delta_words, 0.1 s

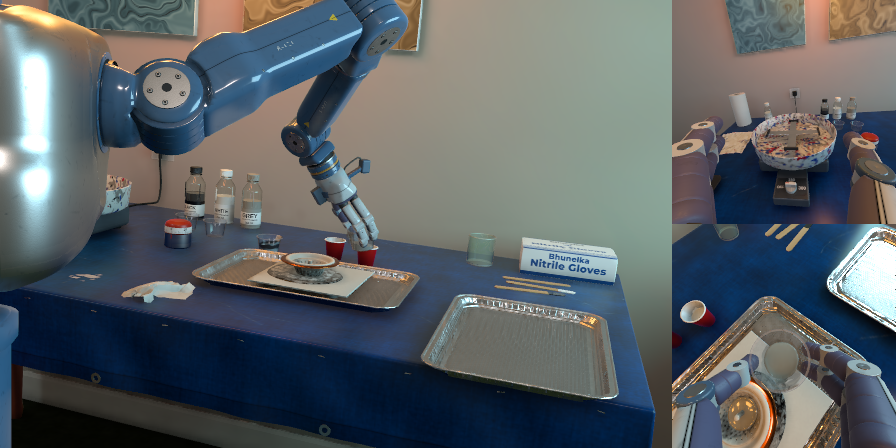R 73 295 1401, 51 82 24, 42 1 -91, 45, tips 0 -36 146, 12 27 147, -12 25 146. L -728 126 1426, 18 7 98, 97 16 -19, 126, tips 0 75 145, 12 -74 147, -12 -74 147. Camera 414, 2 20 98, 100 -8 0

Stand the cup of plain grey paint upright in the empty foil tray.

R right 32 near 18 tipnear 2 cw 9 tipleft 3 close 15t500506499i500494499m500497499 L right 0
